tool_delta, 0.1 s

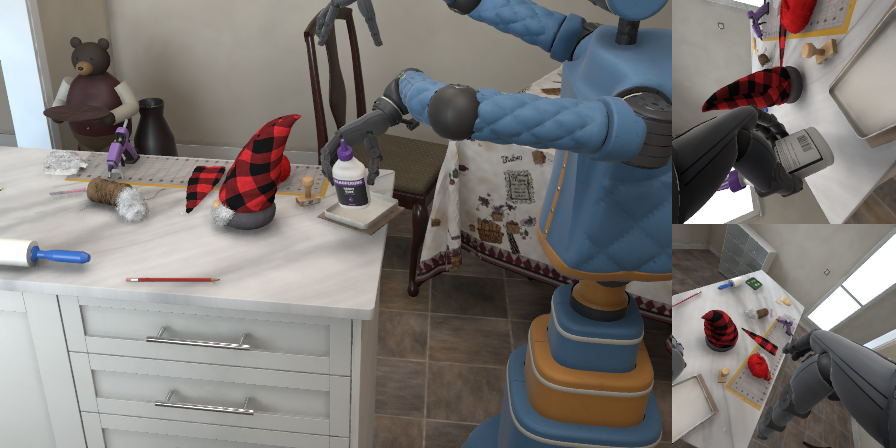R 33 444 1631, 0 100 0, -99 0 13, 96, tips 17 -13 122, 29 106 124, 6 107 125, -18 107 121. L 36 658 1402, -11 69 -71, 97 -9 -24, 59, tips 17 -9 124, 27 -84 125, 6 -85 124, -16 -85 121. Camera 1715, 0 48 88, 100 -1 0

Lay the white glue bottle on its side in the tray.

R500499500500500500500 L506501485502518505485t502469495i499518498m500509498r500504500
